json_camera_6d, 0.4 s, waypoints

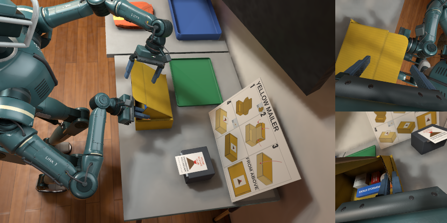R -88 14 1103, 78 23 58, 6 90 -43, 8. L -105 -133 1040, -41 78 47, -82 -9 -56, 110. Base. Camera 1060, 12 -52 -85
{"right": {"position": [-0.088, 0.014, 1.103], "rotation": [0.618, -0.376, -0.691, 0.060, 0.899, -0.435], "gripper": 0.008}, "left": {"position": [-0.105, -0.133, 1.040], "rotation": [0.397, 0.616, -0.680, -0.822, -0.092, -0.563], "gripper": 0.110}, "base": [0.000, 0.000, 0.000]}

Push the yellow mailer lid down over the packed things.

{"right": {"position": [-0.088, 0.014, 1.104], "rotation": [0.626, -0.373, -0.685, 0.060, 0.898, -0.435], "gripper": 0.028}, "left": {"position": [-0.119, -0.077, 1.046], "rotation": [0.306, 0.655, -0.690, -0.809, -0.203, -0.552], "gripper": 0.110}, "base": [0.000, 0.000, 0.000]}
